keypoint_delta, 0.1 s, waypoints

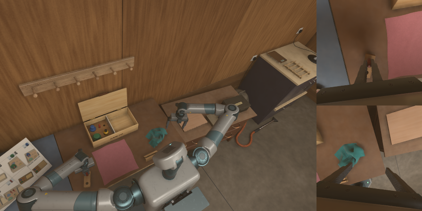R 341 1376 899, 0 100 0, 100 0 8, 128. L -302 1478 516, 0 100 0, 85 0 52, 15. Base. Camera 1537, 11 77 62, 99 -14 0

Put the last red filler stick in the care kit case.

R501500501 L499479499497499498506499503 B500500500
